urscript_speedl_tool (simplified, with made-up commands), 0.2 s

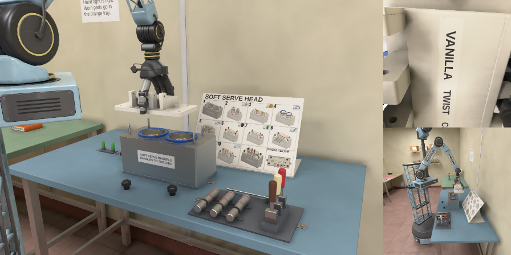R -153 241 1253, 0 100 1, 48 -1 88, 137, tips 0 -80 178, 30 78 180, 0 81 179, -30 78 180. Base. Camera 486, -1 26 96, 100 3 0

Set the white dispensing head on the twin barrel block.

speedl(in_tool([-0.184, -0.151, 0.003, 0.01, 0.00, 0.02]), a=5)
rq_move(50)
set_thumb([0.000, 0.000, 0.000])
set_index([0.000, 0.000, 0.000])
set_middle([0.000, 0.000, 0.000])
set_ring([0.000, 0.000, 0.000])
set_base([0.000, 0.000, 0.00])
